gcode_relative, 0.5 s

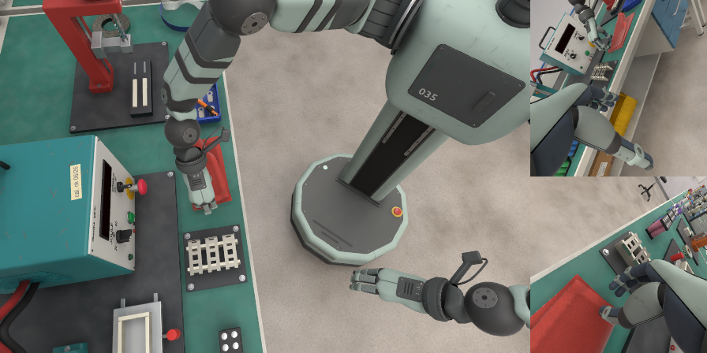R 486 -326 43, -7 -8 -99, 64 76 -10, 24, tips 13 21 104, 20 58 105, 5 57 105, -8 34 55. L 446 91 121, 0 -1 -100, -26 96 -1, 81, tips 13 10 103, 18 -89 104, 3 -89 105, -11 -90 102. Camera 637 -78 760, -35 -22 -91, -58 81 3

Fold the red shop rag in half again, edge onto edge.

T1 G91 G1 X-1.4 Y0.2 Z-11.7 A0.4 B-0.2 C2.1 S24.2
